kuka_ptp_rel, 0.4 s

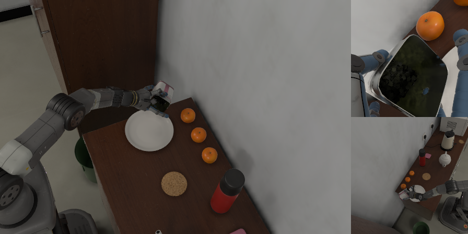R joints -32 82 53 -102 27 -56, 623 261 915, 82 -1 -57, -57 1 -82, 67, tips 0 -43 123, 76 0 122, 0 37 123, -76 0 122. Torso joints 342. Camera 224 -500 2189, 29 44 -85, 90 -42 8

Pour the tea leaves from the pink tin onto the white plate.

PTP_REL {A1 0.01, A2 -0.06, A3 0.11, A4 -0.11, A5 0.00, A6 0.12}
GRIP(52.0)
